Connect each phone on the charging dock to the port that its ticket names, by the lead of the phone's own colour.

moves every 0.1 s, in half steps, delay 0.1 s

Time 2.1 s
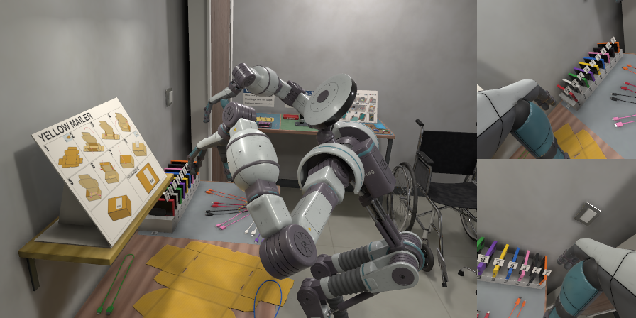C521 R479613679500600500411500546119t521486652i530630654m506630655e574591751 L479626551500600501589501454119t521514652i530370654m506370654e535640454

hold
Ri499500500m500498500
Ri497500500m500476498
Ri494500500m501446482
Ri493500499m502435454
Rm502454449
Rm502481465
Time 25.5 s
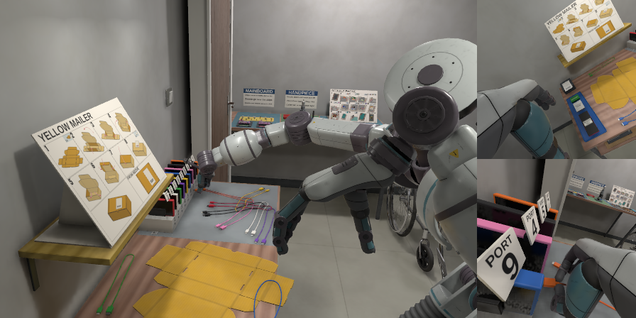C521 R457703673474596507530501595000t522545633i527572637m509556578e568606632 L539587384499600500600501492119t521514652i530370654m506370654e624606317

R481500492
R476500492
R473500492
R472500491
R472500491
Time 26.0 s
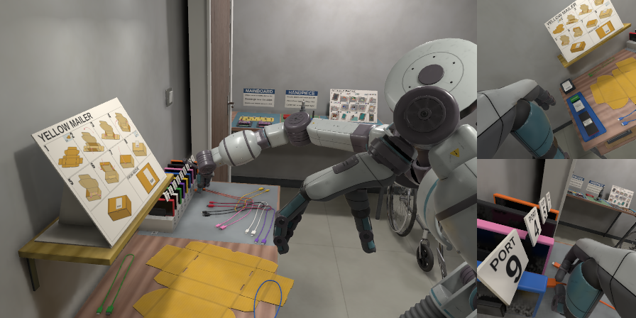C521 R456703674475596507531501595000t520546633i527572637m509556578e567607630 L539587384499600500600501492119t521514652i530370654m506370654e624606317

R473500489
R476498489t508524485i506472480
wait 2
R475498486
R474498485
R474496482
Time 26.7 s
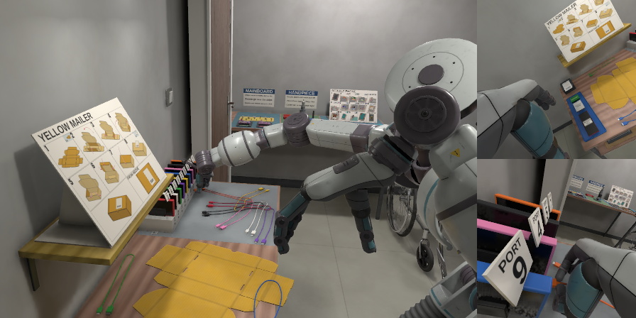C521 R455703674475596508531501595000t519547632i526574638m509556578e566607629 L539587384499600500600501492119t521514652i530370654m506370654e624606317

R472496481
R472496481
R470496479
hold
hold
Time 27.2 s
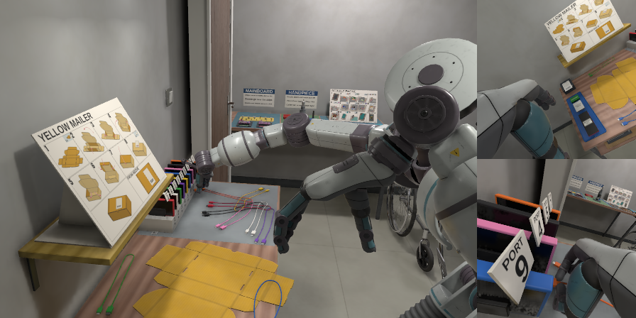C521 R455703673475596508531500595000t519548632i526575638m509556578e566607629 L539587384499600500600501492119t521514652i530370654m506370654e624606317

hold
R470496479
hold
R468494475
R467494474
R466494476
R469498481
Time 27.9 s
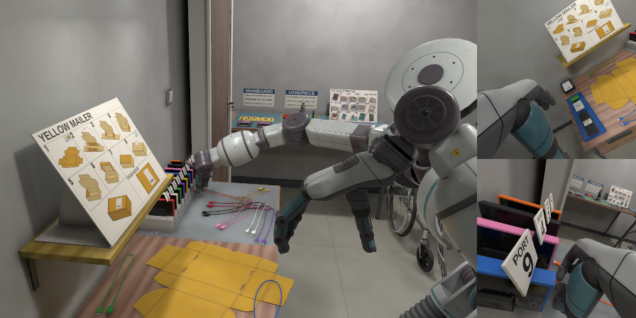C521 R454702672475596508531501595000t520549632i526576639m509556578e565607628 L540587384499600500600501493119t521514652i530370654m506370654e624606317

hold
hold
hold
hold
Rt504511494i504482491
R472498483t500499500i500499500
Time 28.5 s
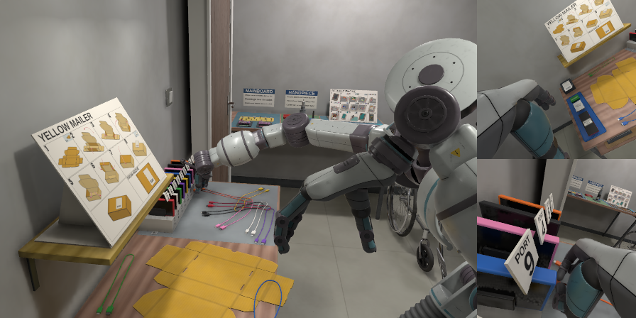C521 R454702672475596508532501595000t520549632i526576639m509556578e565607628 L539587384499600500600501492119t521514652i530370654m506370654e624606317

R477498487i499500500
R482500491i500498500
R497506495t500497500i501496498
R507502498
R510502500t500494500i501498497m500500501
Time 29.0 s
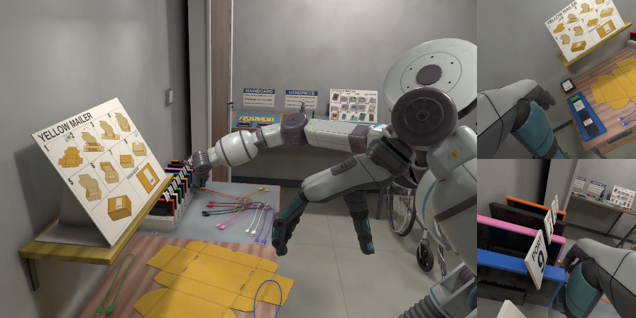C521 R452702671474596507530501596001t520548632i525583641m509556578e564607628 L539588384500600500600500493119t521514652i530370654m506370654e624606317

R512502501t502492501i501497495m500499507
R509500502i501496495
R506496502t503496501i501495495m500500507
R504494501i500497499m500500507
R507490501498502499500i500499501m500500507
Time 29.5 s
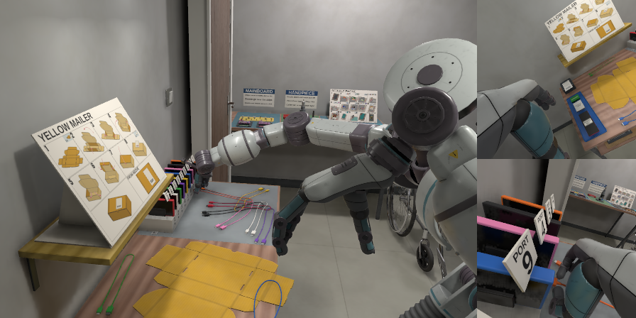C521 R454702671474596506529501596006t523540633i527578634m509555586e567606630 L539588384499600500600501493119t521514652i530370654m506370654e624606317

R512478501498508499500
R519468508498514499500
R532472520500516497500m500500501
R544484537500518497500e520486516
R550506547498518499500e518496516
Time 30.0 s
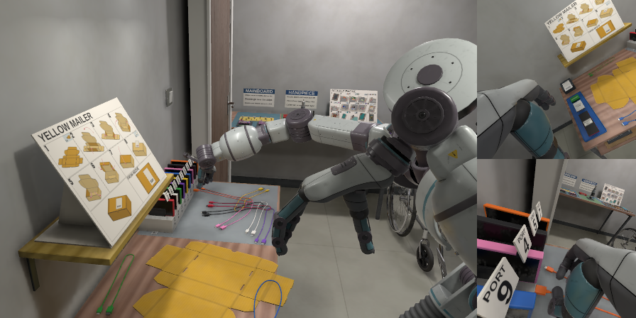C521 R459696673476597508537502593006t524539633i526577635m509555592e569603633 L539588384499600500600501493119t521514652i530370654m506370654e624606317

R546520549498518499500
R534526534498512499500
R518520519498508499500
R507510508
R502504501501502498500
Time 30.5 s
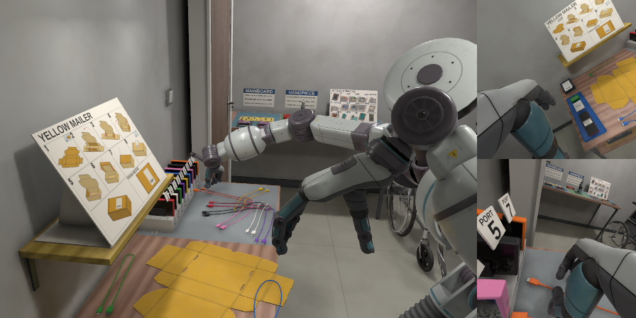C521 R469700684478597510549503587006t524539633i526577635m509554593e573604636 L539588384499600500600501492119t521514652i530370654m506370654e624606317

hold
hold
hold
R496502505499498502500
R491506508
R486514515496496502500
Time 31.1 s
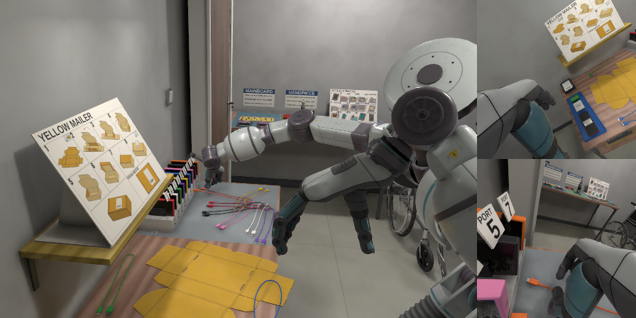C521 R468701684478597510549502587006t524539633i526577635m509554593e572605635 L539588384499600500600501493119t521514652i530370654m506370654e624606317

R482522516495496503500
R486524515
R491522508
R496518505
R496514502
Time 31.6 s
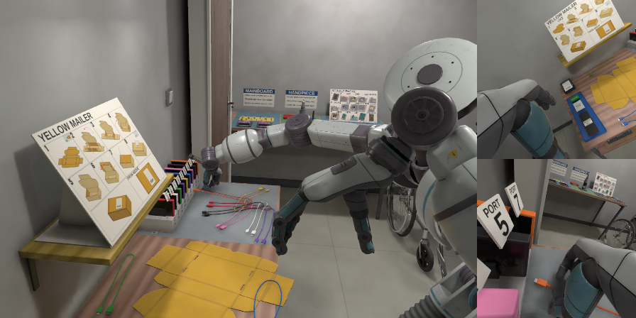C521 R465706687476597507547505588006t524539633i526577635m509554593e569609632 L539588384499600500600501493119t521514652i530370654m506370654e624606317

R497510500
R500508500t500501500i500498500
R502508501t500505500i500495500
R500508500
Ri500496500
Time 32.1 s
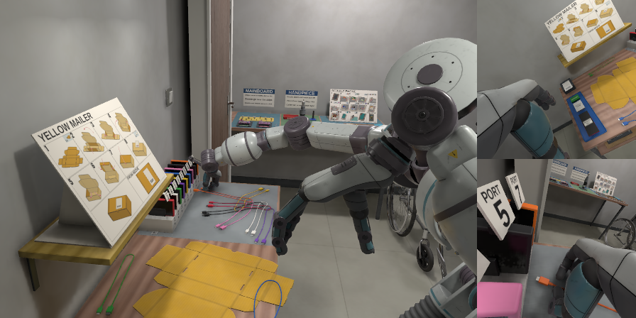C521 R465708687476597507547505588004t524541633i527575635m509554593e568611631 L539588384499600500600501492119t521514652i530370654m506370654e624606317

Rt500503500i500496500
R498506499i500496501
Rt500503501i500496501
Rt500503501i500496501
Rt500504500i500496500
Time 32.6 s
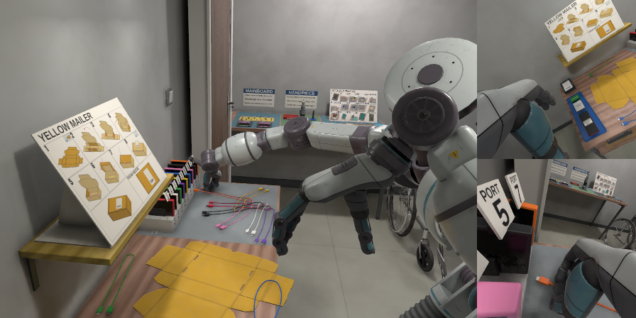C521 R465708687476597507547505588000t524546633i527569635m509554593e568611631 L539588384499600501600501493119t521514652i530370654m506370654e624606317

Rt500504500i500495499
Rt500504500
Ri501495499
Rt501504498i501495498
R500504500t502513492i503486491m500500497
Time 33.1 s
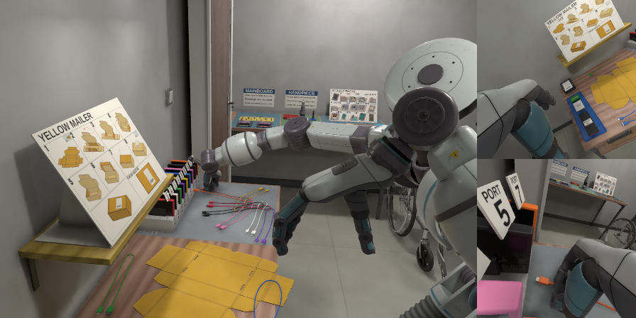C521 R465708687476597507547505588000t524549634i528566636m509554593e568611630 L539588384499600501600501493119t521514652i530370654m506370654e624606317

R502500501t504522486i505479485m500499496
R506490505498502499500t504525484i505477482m500500496
R517478508498508499500m500500496
R536472516498518499500t504521487i505480485m500500496
R554474522497528498500t503518489i504483488m500500496
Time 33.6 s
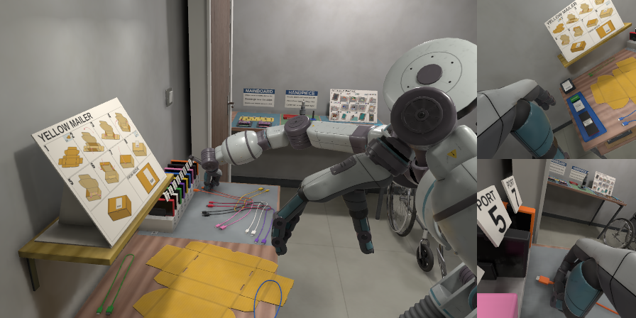C521 R466706688477597507549506587000t524550633i528565636m509554588e569610632 L538588384500600500600500492119t521514652i530370654m506370654e624606317

R566482526495534496500t502514492i503486491m500500496
R573490527495536496500t502515491i503485490m500500496
R577498525495536496500t503518489i504483488m500500496
R575500521495538496500t503520488i504480486m500500497
R568506510495538496500t504522486i505478484m500501498
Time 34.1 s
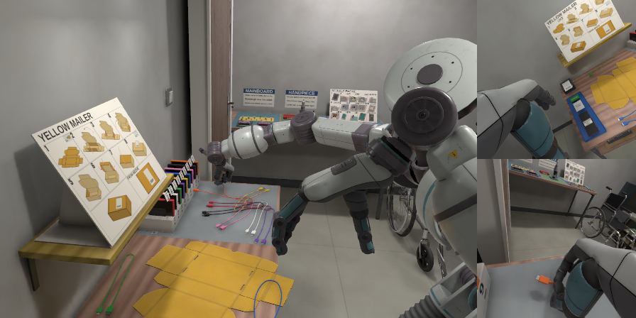C521 R483702694481598510572507569000t524550633i528565636m509554581e577607638 L539588384499600501600501492119t521514652i530370654m506370654e624606317

R558512500494536495500t504525484i505476482
R540516501495536493500m500501499
R521518506497536495500
R503518510495536496500
R496518512495532496500
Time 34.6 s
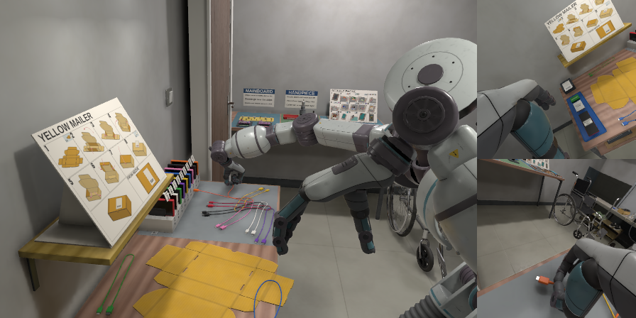C521 R496705697487598512590507542000t524550634i528565636m509556579e577610638 L539587384499600500600501493119t521514652i530370654m506370654e624606317

R494512508498522496500
R496508505500512497500
Rt503516489i503484488m500499503
Rt501500496i500501495m500500507
Rt500489500i498513499m500497510
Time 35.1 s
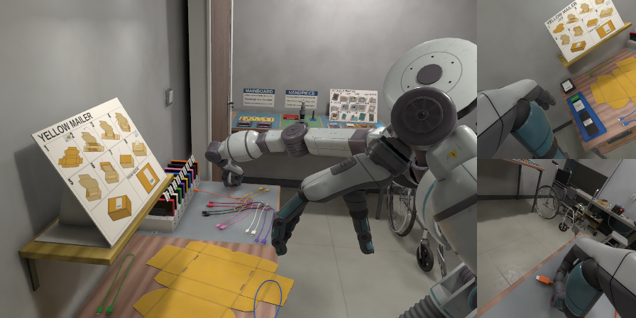C521 R495707698491599512597505525000t524550634i528565636m509555579e565618627 L538588384500600500600501493119t521514652i530370654m506370654e624606317

Rt500487501i498515500m500499510
Rt500488502i498512502m500498505
Rt500495500i499504500m500501504
Rt500499500
Ri500499500
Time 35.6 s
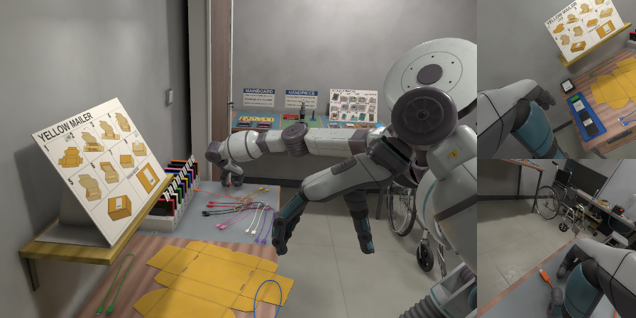C521 R495707699491599512596505526010t524537633i526580635m509553591e565618627 L539588384499600500600501493119t521514652i530370654m506370654e624606317

hold
hold
hold
R500498497
R500492497t501504499i501496499m500500499
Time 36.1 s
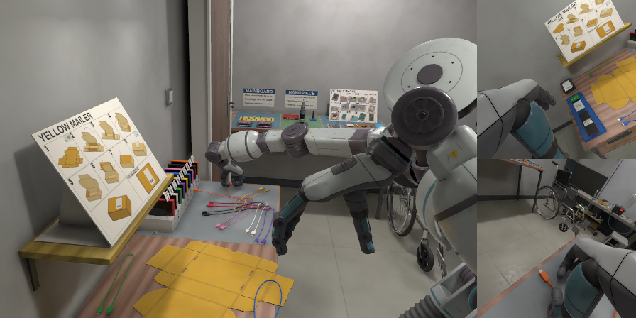C521 R495707699491599512596505526009t524537633i526579635m509554593e565618627 L539588384499600500600501493119t521514652i530370654m506370654e624606317

R502482494t500501500i500499500m500501500
R503470490t500501499i500498499
R500462480500494500500t500507497i501494497m500500497
R496462466500486500500t500499500i500500501m499500500
R491470453498476499500t500503500i500497500m500500499e537452537
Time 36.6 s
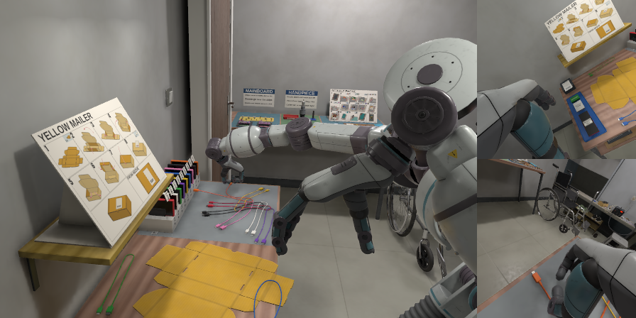C521 R495701695491599512596505529002t524542631i527574633m509555591e570612632 L539588384500600500600501492119t521514652i530370654m506370654e624606317

R484482442498470499500t499497502i499503502m500500502
R482488435498464499500t500499501
R480490431498462499500t500498501
R482492432498462499500i500501500
R480492431498462499500
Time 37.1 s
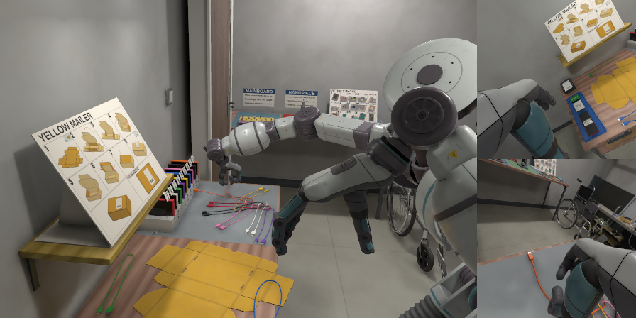C521 R492697681489599509585504553005t524540633i526577635m509554593e579603640 L539588384500600500600500492119t521514652i530370654m506370654e624606317

R482492432498462499500
R479490433498462499500
R479492433500462500500
R479490433500462500500
R481492434498462499500e503482502
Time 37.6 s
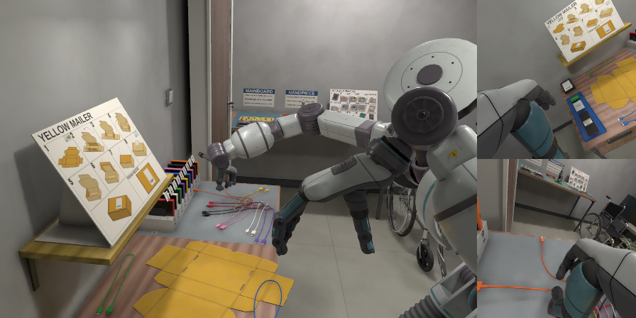C521 R486694661488599505559503581006t524539633i526577635m509554593e583599643 L539588384500600500600500493119t521514652i530370654m506370654e624606317

R481494434498462499500
R481500440500462500500
R485506445500462500500
R485514450501462498500
R484516452501462498500
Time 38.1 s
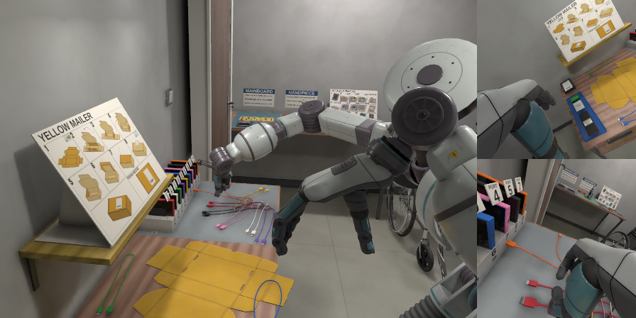C521 R482694645488599501528503596006t524539633i526577635m509554593e584596643 L539588384500600500600501493119t521514652i530370654m506370654e624606317

R486518453500462500500
R486516456500462500500
R488516457500464500500
R486516459500468500500
R491514470500476500500
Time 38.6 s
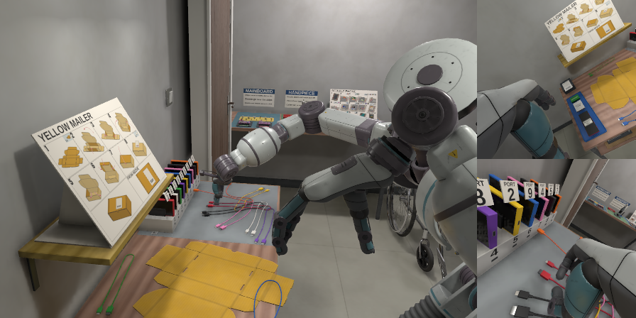C521 R478699633489599498495501600006t524539633i526577635m509554593e584597644 L539588384499600500600501493119t521514652i530370654m506370654e624606317

R493508479500484500500e498496499
R496504492499492502500e500494500
hold
hold
hold
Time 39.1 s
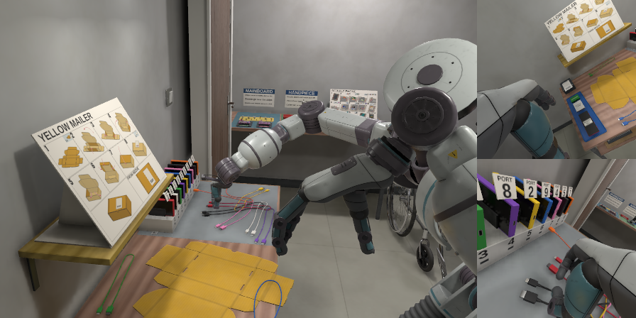C521 R477700630490599497485502599006t524539633i526577635m509554593e584596643 L539588384500600500600501492119t521514652i530370654m506370654e624606317

hold
R496504499498500499500
R494510498497498498500
R488518496496496499500
R485524496496496499500
R487526497496498499500
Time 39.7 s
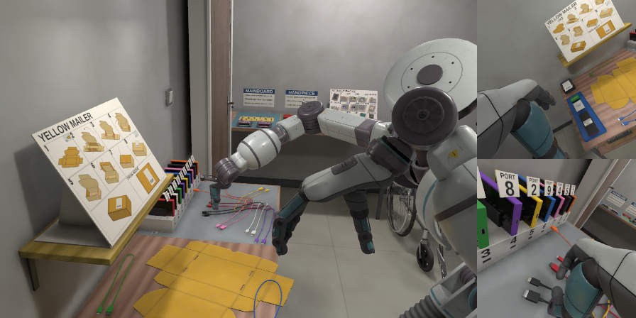C521 R476702629490599495484504599006t524539633i526577635m509554593e583597643 L539588384499600500600501493119t521514652i530370654m506370654e624606317

R493522499
R496518499
R498514499
R498510499
R499508502t500502500i500499501
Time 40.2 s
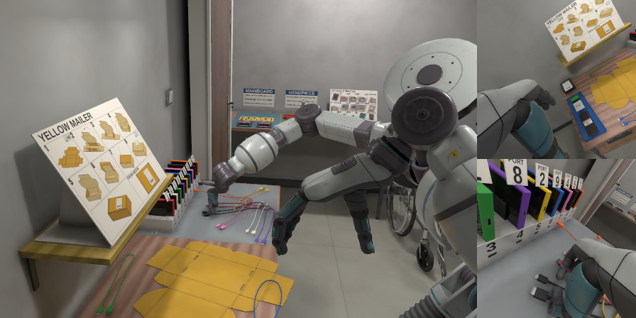C521 R474707628491599493483506598006t524539633i527577635m509554593e580600641 L539588384499600500600501493119t521514652i530370654m506370654e624606317

R499506502t500506500i500496501
R500508500i500495501
Ri501495500
Rt500503500i501495500
Rt500503500i501495500
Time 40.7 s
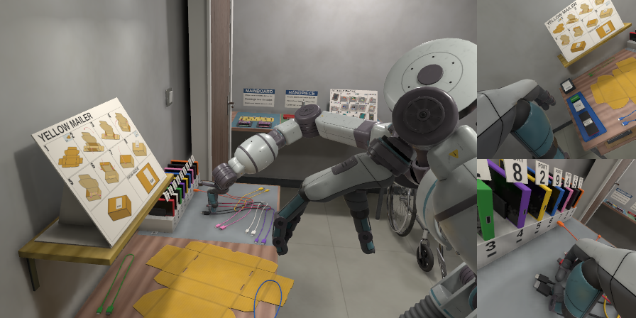C521 R473708629490599493483505598000t524544633i527572635m509554593e580600641 L539587384499600500600501492119t521514652i530370654m506370654e624606317

Rt500503500i500496501
Rt500504500i500496501
Rt500504500i500496500
Rt500504500i500496499
Rt500501499i500499499
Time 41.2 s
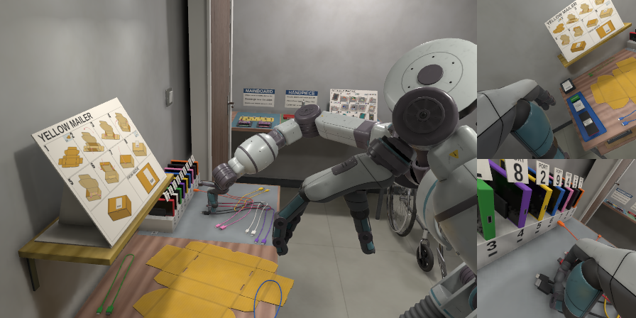C521 R473708628490599493483505598000t524548634i528566636m509554593e580600641 L539588384499600500600501493119t521514652i530370654m506370654e624606317

Rt501510494i502490494m500500498
Rt503519489i504482489m500499496
R502504501t504525484i505477484
R500498503m500500496
R500488510500506500500t504525484i505477483m500500496
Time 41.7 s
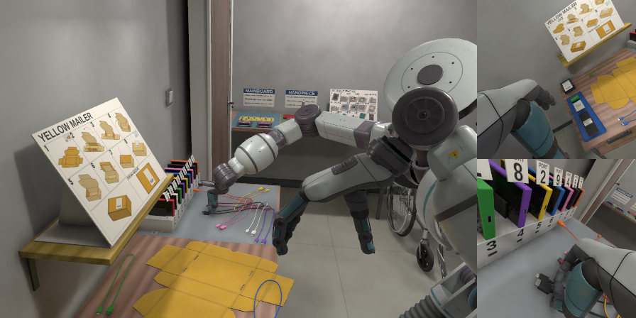C521 R473708628491599493483505598000t525549633i528564635m509554590e580600641 L539588384499600500600501493119t521514652i530370654m506370654e624606317

R501474521500512500500m500500496
R505466539500522500500m500500496
R507464556500530500500t503522486i504480485m500500496
R510472569500536500500t502519489i503483489m500500496e502490501
R514480577500538500500t502515492i503486492m500500496e502494501
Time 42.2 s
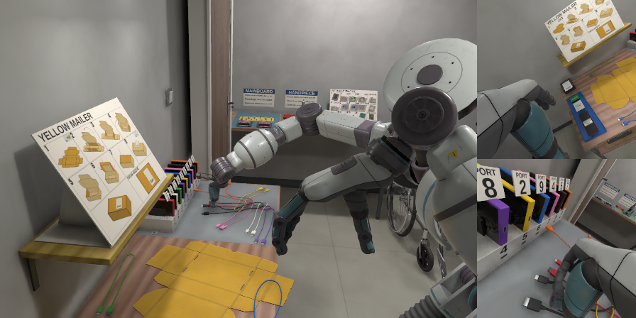C521 R474702636489599494497505600000t525549634i528564635m509554583e581599642 L539588384499600500600501493119t521514652i530370654m506370654e624606317

R517486579500540500500t501513493i502488493m500500496e500496500
R516488574501538498500m500501498
R510492546501524498500t502514492i503487492m500502499
R505498517t502517490i503485489
Rt502513492i503488492
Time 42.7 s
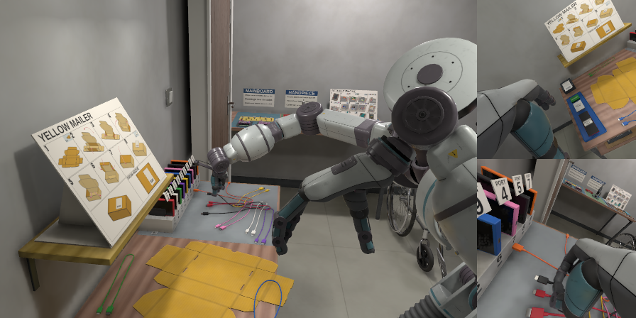C521 R477698654488599497528506596000t524549634i528564636m509555578e581598642 L539587384499600500600501493119t521514652i530370654m506370654e624606317

hold
hold
R516498528502516501500
R534496554502532501500
R545496569500538500500
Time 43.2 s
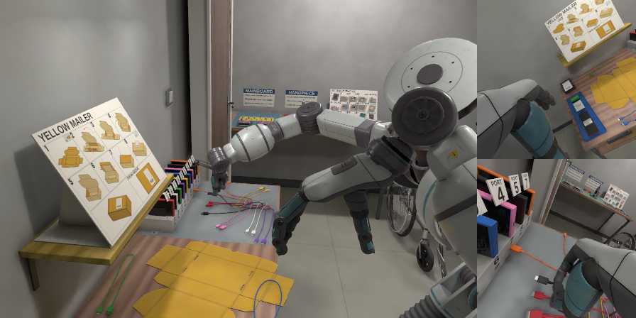C521 R478698656488599499532505595000t524549634i528564636m509556578e582598642 L539588384499600500600501493119t521514652i530370654m506370654e624606317

R549496564500538500500t502514492i503487492
R553498559500540500500i503488492
R557498554500540500500
R564498545500538500500
R571498533501538498500
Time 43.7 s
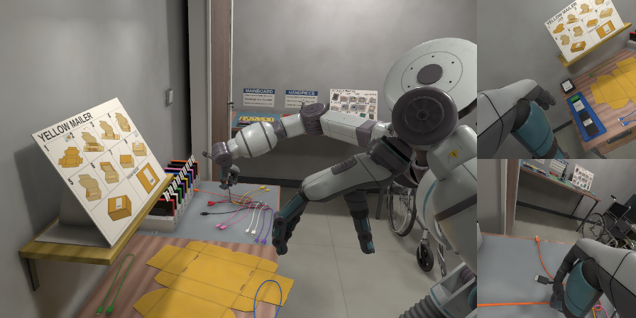C521 R492697672487599503563506577000t524549634i528564636m509556578e587600645 L539588384499600501600501493119t521514652i530370654m506370654e624606317

R577500525501540498500
R580502522501540498500t502516491i503486491e536494518
R580502517500538500500t503518489i504483489e542494520
R577502509498538499500t503520488i504481487
R578506498498538499500t504523486i505479485
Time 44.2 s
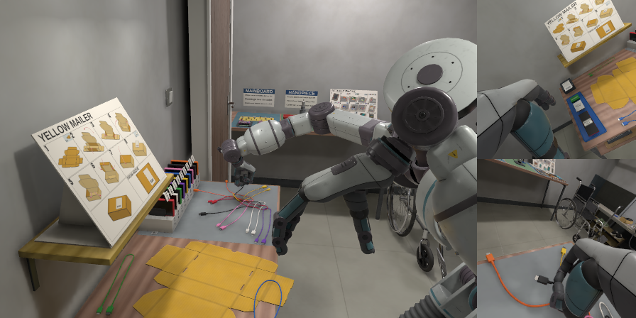C521 R511697680489599509586505551000t524549634i528564636m509556578e598599651 L539588384499600501600501493119t521514652i530370654m506370654e624606317

R578510485500540497500t504525484i505477483
R577510476501540498500t504526482i505476481
R572512470498538499500
R566514465498538499500
R556516460498540499500
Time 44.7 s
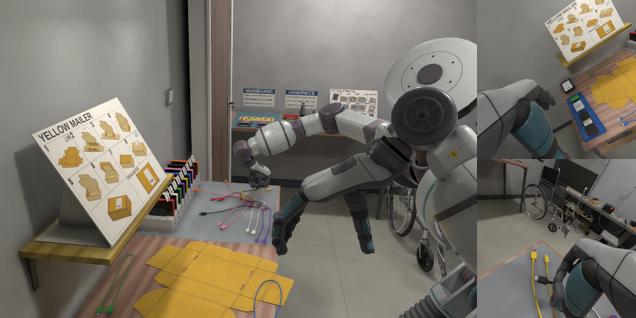C521 R531699676492599512598505518000t525549634i528564636m509556578e610601656 L539588384500600501600501492119t521514652i530370654m506370654e624606317

R546518457498540499500
R539520460498538499500
R529520472498538499500
R520520488498540499500e500502500
R512520504498538499500
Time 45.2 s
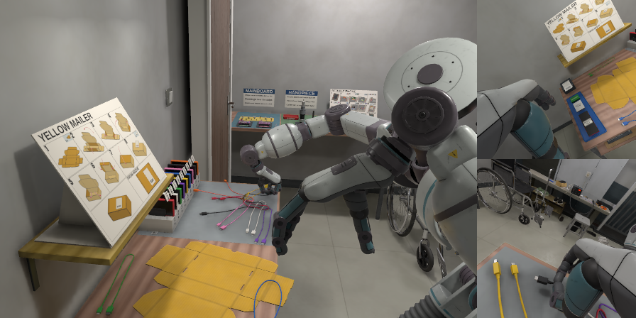C521 R543703667497599515598505484000t525549634i528564636m509556578e617602657 L539588384499600501600501493119t521514652i530370654m506370654e624606317

R503516512498534499500
R500512513500524500500t504525484i505477483
R499508507500514500500t504523485i505479484
Rt502516489i503486489m500499503
R502500501t500500496i500502496m500498509
